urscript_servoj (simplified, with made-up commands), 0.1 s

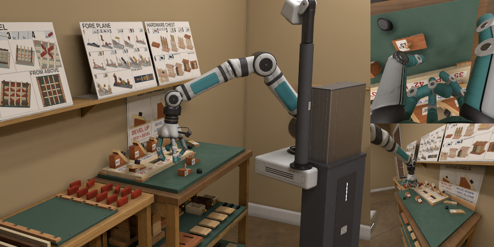R joints -58 28 87 6 59 9, 367 530 911, -2 13 -99, 69 72 8, 43, tips 0 -39 146, 109 -35 131, 14 20 147, -15 20 147, 20 6 93. Torso joints 541. Base. Camera -1107 1687 1473, 74 -63 -22, -65 -76 0
servoj([-1.0081, 0.4956, 1.5187, 0.1020, 1.0275, 0.1488])
rq_move(186)
set_thumb([0.000, -0.039, 0.146])
set_index([0.109, -0.035, 0.131])
set_middle([0.014, 0.020, 0.147])
set_ring([-0.015, 0.020, 0.147])
set_little([0.020, 0.006, 0.093])
set_torso([0.541])
set_base([0.000, 0.000, 0.0000])

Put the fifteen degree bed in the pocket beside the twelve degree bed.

servoj([-1.0327, 0.4356, 1.6182, 0.0736, 1.0063, 0.4043])
set_index([0.111, -0.036, 0.129])
set_ring([-0.014, 0.020, 0.147])
set_base([0.000, 0.000, 0.0004])
